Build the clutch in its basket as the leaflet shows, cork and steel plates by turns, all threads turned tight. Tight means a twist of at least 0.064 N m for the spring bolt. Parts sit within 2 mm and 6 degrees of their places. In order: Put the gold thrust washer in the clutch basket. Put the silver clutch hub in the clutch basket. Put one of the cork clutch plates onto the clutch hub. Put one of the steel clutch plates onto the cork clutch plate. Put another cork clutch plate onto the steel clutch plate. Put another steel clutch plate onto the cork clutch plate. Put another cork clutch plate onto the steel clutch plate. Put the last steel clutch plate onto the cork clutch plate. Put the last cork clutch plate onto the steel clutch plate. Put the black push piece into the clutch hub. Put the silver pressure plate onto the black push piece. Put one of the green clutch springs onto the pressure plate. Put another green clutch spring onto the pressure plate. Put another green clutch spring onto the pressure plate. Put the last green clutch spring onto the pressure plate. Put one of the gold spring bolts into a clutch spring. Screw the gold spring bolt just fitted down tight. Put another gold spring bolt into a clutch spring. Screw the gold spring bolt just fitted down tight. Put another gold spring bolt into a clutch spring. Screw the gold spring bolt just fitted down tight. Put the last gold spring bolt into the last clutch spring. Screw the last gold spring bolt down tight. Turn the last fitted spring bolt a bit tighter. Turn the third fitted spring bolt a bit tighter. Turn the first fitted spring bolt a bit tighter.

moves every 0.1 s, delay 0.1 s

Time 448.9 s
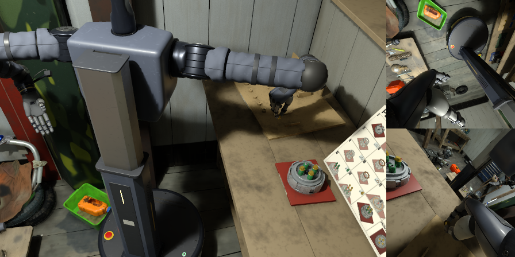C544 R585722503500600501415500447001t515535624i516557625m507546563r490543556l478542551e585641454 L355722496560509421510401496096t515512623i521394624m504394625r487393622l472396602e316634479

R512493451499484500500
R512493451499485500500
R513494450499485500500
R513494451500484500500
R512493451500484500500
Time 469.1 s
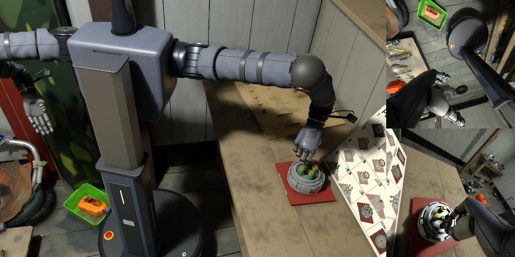C544 R599725447501600500435500424001t514534624i516556625m506544569r490540561l479539555e573624430 L355722496560509421510401496096t515512623i521394624m504394625r487393622l472396602e316634479

R501501500501552500500m500500497r500501497l500501498
R501501500500552500500e496506492
R501501500500553500500t504512496m500500497l500501498
R501500499501553500500m500500497r499501499
R501500499501553499500e484499479
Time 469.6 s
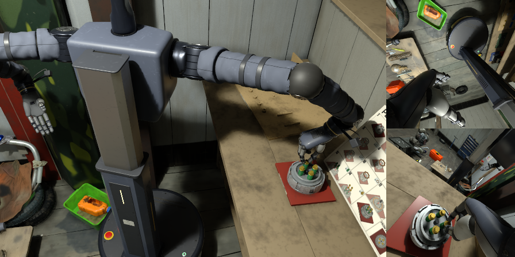C544 R599725448500600500401500515001t514535624i516557625m507544565r490541557l479540552e570626425 L355722496560509421510401496096t515512623i521394624m504394625r487393622l472396602e316634479

R501501499500553499500
R500501499500552500500m500501499r500501499l500501499
R500500498500552500500e471493473
R500500498500553499500
R500500498500549499500
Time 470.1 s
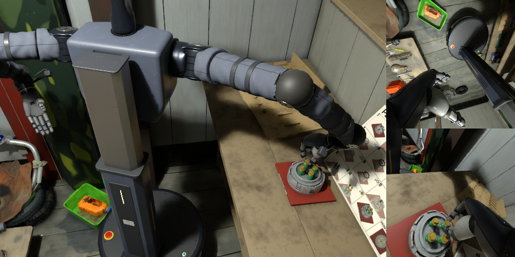C544 R600725448500600499460500592001t515535624i516557625m507545562r490542556l478541551e557623412 L355722496560509421510401496096t515512623i521394624m504394625r487393622l472396602e316634479

R499500498500530499500
R499500498500511499500
hold
hold
R499500499500498500500t502509497i501491497r500501500
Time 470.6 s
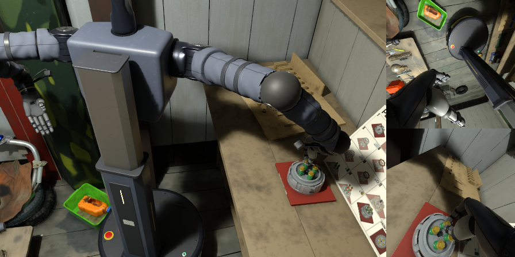C544 R600725448500600500497500600001t515535624i516557625m507545562r490542556l478542551e552621409 L355722496560509421510401497096t515512623i521394624m504394625r487393622l472396602e316634479

R499500499500494500500t501503499i501497499
R500501499499478500500t500499500i500501500r500499500
R500501500499461500500t500498500i500502500r500499500
R500501500500453500500t500496500i500502500e525513518
R500501500500452500500t500496500i500503500
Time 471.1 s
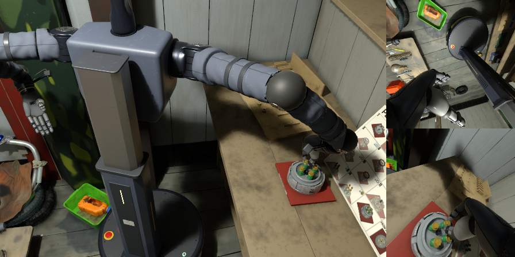C544 R600725448500600500457501590004t515533624i516560626m507545562r490542556l478542551e560625414 L355722496560509421510401496096t515512623i521394624m504394625r487393622l472396602e316634479

R500500500499452500500
R500500500499452500500t500499500i500501499
R500500500500452500500e517503520
R500500500500452500500i499501500m500500501l500500501
R500500500499453500500m500500502r500498503l500500503
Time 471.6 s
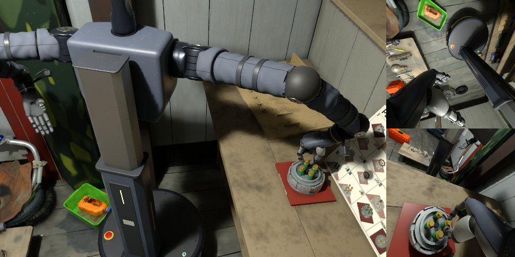C544 R600725447501600501402501519009t515530624i516562625m507545562r490542556l478542551e570626426 L355722496560509421510401496096t515512623i521394624m504394625r487393622l472396602e316634479

R499500500499453500500m500499507r500499506l500499503e508500511
R499500501499452500500m500499505r500499505l501498505
R500500500500452500500m500499507l501499503
R500500500500453500500m500500505r500500502e500494502
R500500500500453500500m499500505r500500502l500500502
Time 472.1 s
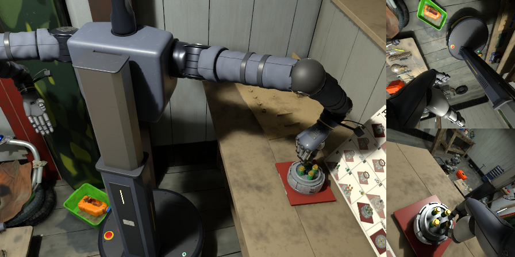C544 R600726447500600501420501440009t515530624i515564626m507543569r490540562l478540556e573625430 L355722496560509421510401496096t515512623i521394624m504394625r487393622l472396602e316634479

R500500500499453499500r500500502
R501500500499453499500r500500502l500500502e494488496
R501500500500452500500r500500502
R500499500500456500500l500500501
R499499500500473500500
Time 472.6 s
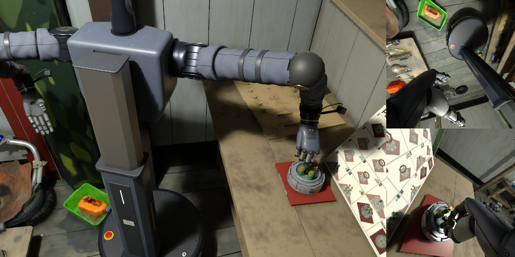C544 R600726447499600501500501400008t515530624i515564626m506543574r490540565l478540558e570619428 L355722496560509421510401496096t515512623i521394624m504394625r487393622l472396602e316634479

hold
Rl501499501
hold
hold
R500500500500500499500
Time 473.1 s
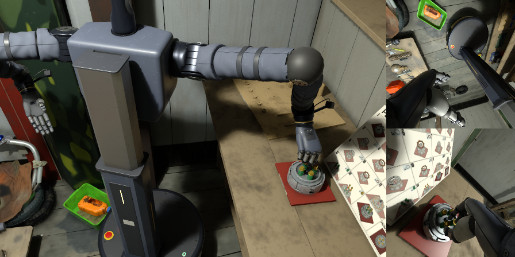C544 R600725447499600501524501403008t515530624i515564626m506543574r490540566l479539560e569616428 L355722496560509421510401496096t515512623i521394624m504394625r487393622l472396602e316634479

Rt500504500i500495500
hold
R501501500500499500500i501494500
Rt500503500i501494500
Ri501496499
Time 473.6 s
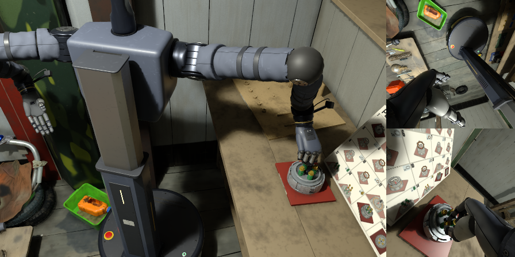C544 R600726447500600500525500403003t515533624i516559626m506543574r490540566l479539560e569616428 L355722496560509421510401496096t515512623i521394624m504394625r487393622l472396602e316634479

R500500500500499500500t501507498i501493497m500500498r500501498l500501498
R500501500500510500500m501500497r500500497l500500497e501506498
R500501500500531500500t501509498i501492498r500500497
R500501500500545501500t501510497i501492498m500500497r500500497l500500498
R500501500500548501500t502512497i501491497m500500497r500500497l501501498e508516504
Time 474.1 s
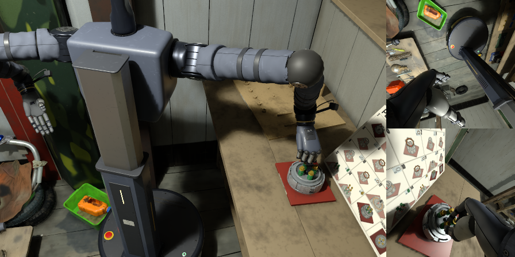C544 R600725447500600500494500400001t514534624i516556625m507544571r490540563l479539557e571620429 L355722496560509421510401496096t515512623i521394624m504394625r487393622l472396602e316634479

R500501501500548500500t503513496i502490496m500500497r500500497l501501498
R500501500501549500500
R500501500501549500500i502489496m500500497r500500497l500500498
R501501500500548500500e500509497
R501501500500548500500m500500497r500501498l500500498
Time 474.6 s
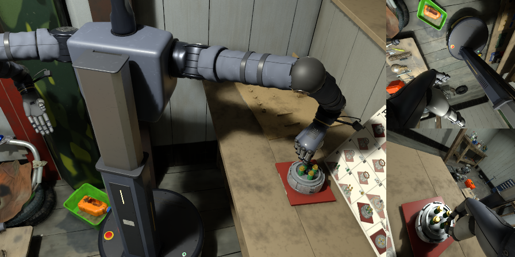C544 R599725447501600500416501445001t514534624i517556625m507544567r491540559l479540554e573626429 L355722496560509421510401496096t515512623i521394624m504394625r487393622l472396602e316634479

R501501500501549500500
R501501500501549500500m500501498r499501499l500501499e493504488
R501501500500548500500
R501501500500548499500
R501501499500549499500t503512496m500500499r500501499l500501499e481496478
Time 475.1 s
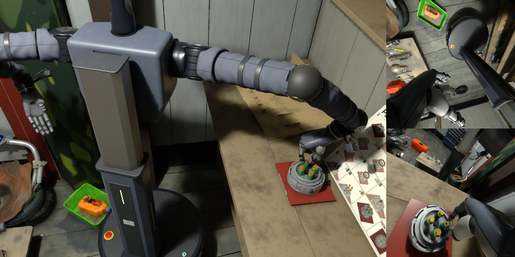C544 R600726448500600500406500534001t515535624i517556625m507545564r490541557l478541552e568626423 L355722496560509421510401496096t515512623i521394624m504394625r487393622l472396602e316634479

R501501499501549500500
R501501499501548500500
R501501499500548499500e472491476
R501500499499549499500
R501500498500538499500
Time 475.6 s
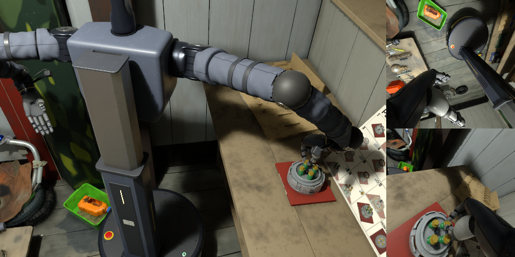C544 R600726448500600499472500596001t515535624i517557625m507545563r490542556l478542551e555622411 L355722496560509421510401496096t515512623i521394624m504394625r487393622l472396602e316634479

R500501498500518499500
hold
hold
hold
R500500499500499500500t502506498i501494498
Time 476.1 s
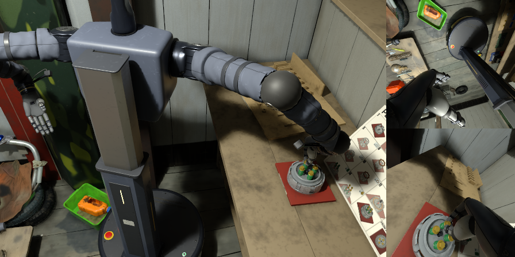C544 R600726448500600500497500600001t515535624i516557625m507545563r490542556l478542551e552621409 L355722496560509421510401496096t515512623i521394624m504394625r487393622l472396602e316634479

R500500499500495500500t499500500i500499500
R500501499500478500500t500498500i500501500
R500501499499460500500t500497500i500502500e520512513
R500501500499453500500t500496500i500503499
R501501500500452500500t500498500
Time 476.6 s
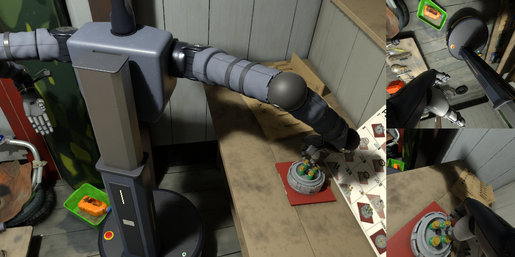C544 R600726447501600500449501586006t515532624i516561626m507545563r490542556l478542551e560625414 L355722496560509421510401496096t515512623i521394624m504394625r487393622l472396602e316634479

R500501500500452500500
R500500500499452500500
R499500500499452500500e518503521
R499500501499452500500
R500500500500452500500i499501500m500499503r500499502l500499501
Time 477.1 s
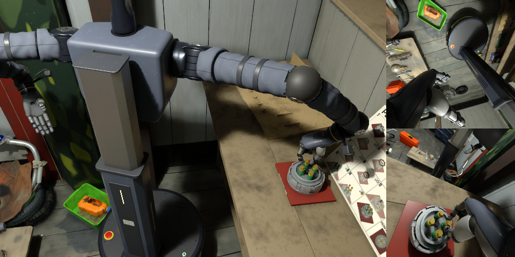C544 R600726447501600500402501519007t515531624i516562625m507545563r490542556l478542551e569627424 L355722496560509421510401496096t515512623i521394624m504394625r487393622l472396602e316634479

R500500500500453500500t500499500i499502500m500497504r500499506l500500503e507499510
R500500501499453500500m500499507r500499506l500499504
R500500500499452500500m500500504l501497504
R500500500499452500500m500500503r500500502l501498505e500494502
R500500500500453500500m500500502r500500502
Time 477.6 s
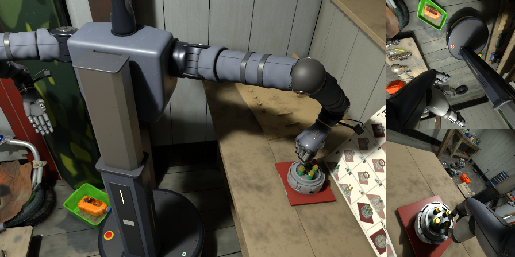C544 R600726447500600501433500426008t515530624i515564625m507543570r490541563l479539557e573624430 L355722496560509421510401497096t515512623i521394624m504394625r487393622l472396602e316634479

R500500500500453500500r500500502
R500500499499453499500m500500502r500500502l500500501e494487497
R500499499500453499500m499500502r500500502
R500499500500456500500m499500502e491486494
R500500501500473500500m500501502
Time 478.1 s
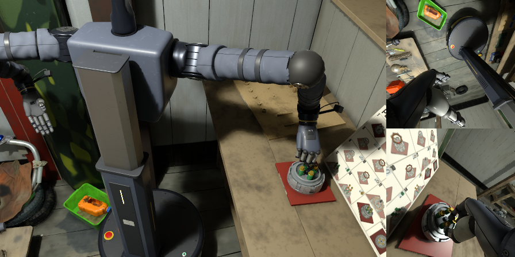C544 R600726447499600501508501400008t515530624i515564625m506542572r490541566l478539559e570619428 L355722496560509421510401496096t515512623i521394624m504394625r487393622l472396602e316634479

R500500500500491499500
R501500500m500501501
hold
hold
hold
R500500500500502500500t500504500i500496500
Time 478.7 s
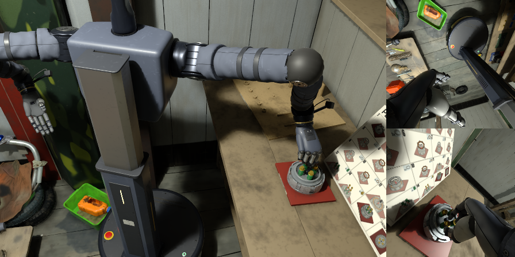C544 R600726447500600501524501403009t515530624i515564625m506543574r490541566l478539559e568616427 L355722496560509421510401496096t515512623i521394624m504394625r487393622l472396602e316634479

R500500500500504500500
R501500500500505500500i500496500
R501501500500505500500t500498500i500496500
R500501500500505500500i500496500
R500500500500508500500
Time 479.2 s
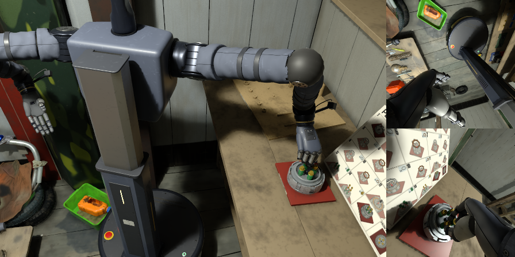C544 R600726447500600501517500401005t515532624i516559625m506543574r490541566l478539559e569617428 L355722496560509421510401496096t515512623i521394624m504394625r487393622l472396602e316634479

R500500500500525500500t501504499i501497498
R499501500500543501500t501508498i501494497m500500497r500500498l501500498e507515503
R500501500500551501500i501495498r500500497
R500500500500552500500t501507499m500500497r500500497l501500497
R500500500500552500500t502508498i501494498m500500497r500500497e503511500
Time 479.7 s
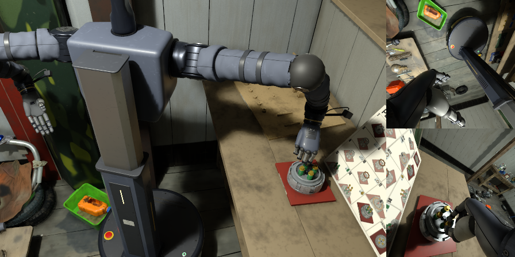C544 R600726447500600500451500413002t514533623i516557624m506544572r490541564l479539557e572623430 L355722496560509421510401496096t515512623i521394624m504394625r487393622l472396602e316634479

R500500500500553500500t502508498i501492498m500500497r500500497l500500498
R500501500501553500500t502509497i501491497m500500497r500500497l500500498
R500501500501552500500m500500497r500500497l500501498e495505491
R501500500500552500500
R501500499500552500500t502510498m500500497r500501497l500501498
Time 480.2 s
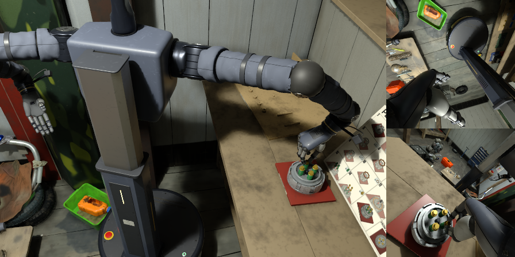C544 R600726448501600500400501495001t515534624i516556625m506544567r490540559l479540554e571627427 L355722496560509421510401496096t515512623i521394624m504394625r487393622l472396602e316634479

R501500499501552500500e484500479
R501500499501552499500m500500497l500501498
R500501499500552499500t502509497m500501498r499501499
R500501499500553500500e472492474
R500500499500553500500
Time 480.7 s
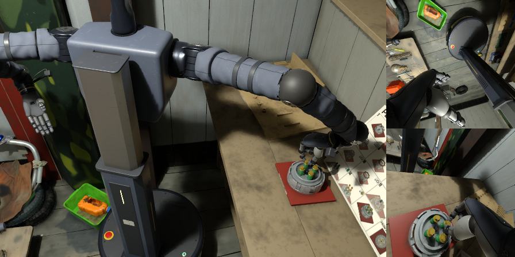C544 R600726448500600499435501576001t515535624i516557625m507544563r490541557l478541551e563625418 L355722496560509421510401496096t515512623i521394624m504394625r487393622l472396602e316634479

R500500499500549499500r500501499l500501499
R500500499500530499500
hold
hold
Rt501506498i501493498
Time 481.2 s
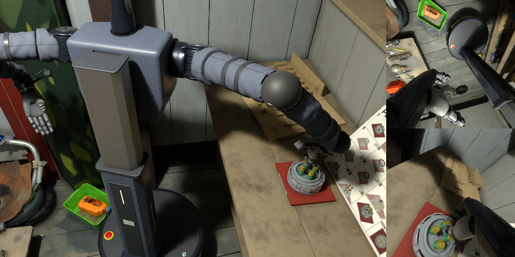C544 R600726448500600499497501600001t515535624i516557625m507545563r490543556l478542550e552621409 L355722496560509421510401496096t515512623i521394624m504394625r487393622l472396602e316634479

R500500499500495500500t500502499i500498499
R500500499500478500500t500499500i500501500
R500501499500461499500t500498500i500502500e521513513
R500501500500453500500t500497500i500502499
R500500500499452500500
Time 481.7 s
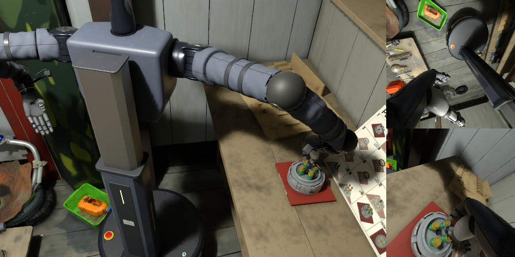C544 R600726447501600500457500590004t515533624i516561625m507545563r490543556l478542550e560625415 L355722496560509421510401496096t515512623i521394624m504394625r487393622l472396602e316634479

R500500500499452500500e524507523
R499500500500452500500
R499500501500452501500i500500501m500500501r500500501l500499501
R500500500499453501500t500499501i500501501m500498504r500499504l500498504e515502519
R500501500499453500500t500498501i500501501m500499503r500497505l501498506
